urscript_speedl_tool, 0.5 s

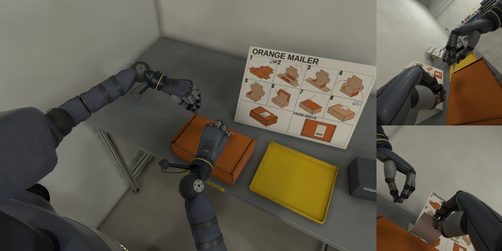R 42 641 496, 32 57 76, 26 -82 51, 0, tips 15 41 124, 21 52 125, 4 52 124, -12 48 121, -27 50 110. L -28 653 601, 47 87 -16, -81 50 29, 0, tips 15 -43 125, 21 -53 126, 4 -51 125, -13 -51 122, -27 -53 109. Base. Camera 1675, -6 78 63, 100 7 0

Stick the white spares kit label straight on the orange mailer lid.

speedl(in_tool([0.003, -0.061, 0.013, -0.09, -0.02, -0.02]), a=5) # right
rq_move(254) # right
set_thumb([0.000, 0.000, 0.000]) # right
set_index([0.000, 0.000, 0.000]) # right
set_middle([0.000, 0.000, 0.000]) # right
set_ring([0.000, 0.000, 0.000]) # right
set_little([0.000, 0.000, 0.000]) # right
speedl(in_tool([0.000, -0.002, 0.003, 0.00, 0.00, 0.00]), a=5) # left
rq_move(255) # left
set_thumb([0.000, 0.000, 0.000]) # left
set_index([0.000, 0.000, 0.000]) # left
set_middle([0.000, 0.000, 0.000]) # left
set_ring([0.000, 0.000, 0.000]) # left
set_little([0.000, 0.000, 0.000]) # left
set_base([0.000, 0.000, 0.000])
